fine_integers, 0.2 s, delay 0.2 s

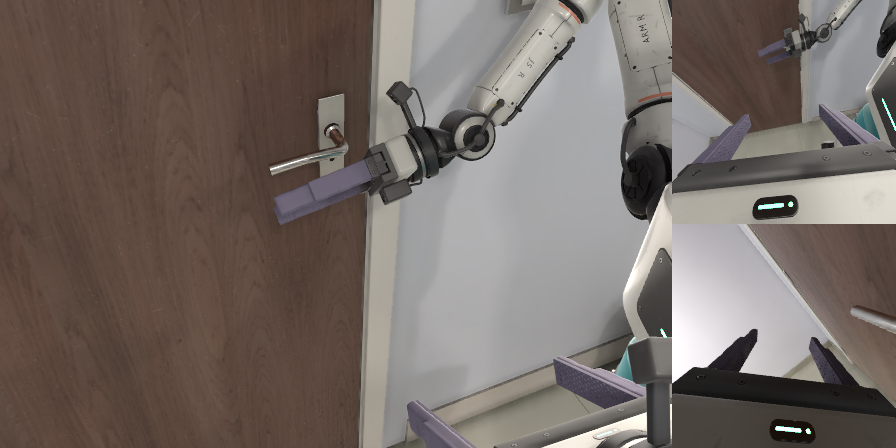R 494 -349 1047, 96 22 -19, 0 -66 -76, 97. L 346 29 1158, 19 -79 -59, -98 -21 -3, 128. Camera 525 364 1696, -10 -72 -69, -99 14 0
49445,-34918,104720,-19102,6471,-14137,9700,34568,2915,115782,18524,-15215,9680,12800

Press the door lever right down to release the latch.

49960,-37147,103217,-16920,8707,-16367,9300,34557,2907,115794,18515,-15214,9677,12800
